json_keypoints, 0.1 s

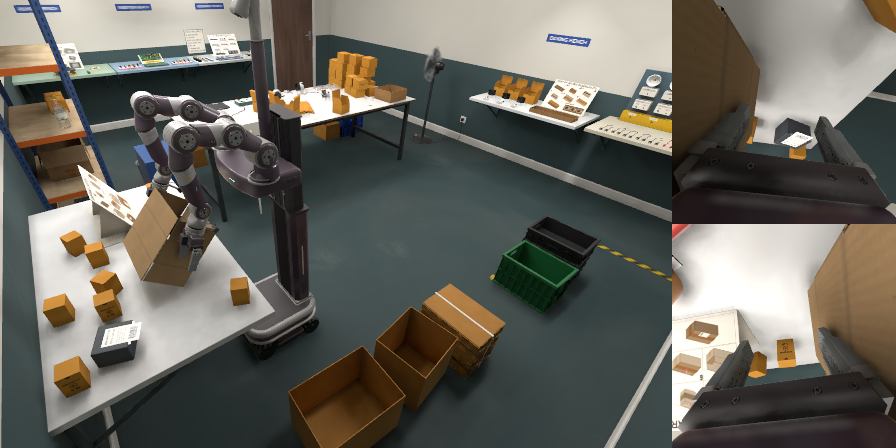R 443 -208 951, 43 -2 -90, 0 100 -2, 92. L 431 221 952, 41 3 -91, -3 100 2, 92. Base. Camera 598 1332 1854, -51 -63 -59, -79 61 3
{"right": {"points": [391.4, -205.8, 1059.5, 443.4, -263.4, 952.3, 442.9, -151.9, 950.2]}, "left": {"points": [381.5, 217.8, 1060.9, 429.7, 277.1, 952.9, 432.7, 165.5, 950.7]}, "base": [0.0, 0.0, 0.000]}

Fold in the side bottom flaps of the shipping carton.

{"right": {"points": [405.5, -202.3, 1070.7, 438.6, -260.1, 955.8, 436.9, -146.1, 954.5]}, "left": {"points": [394.8, 216.9, 1071.5, 424.3, 277.3, 956.9, 426.9, 163.3, 954.3]}}
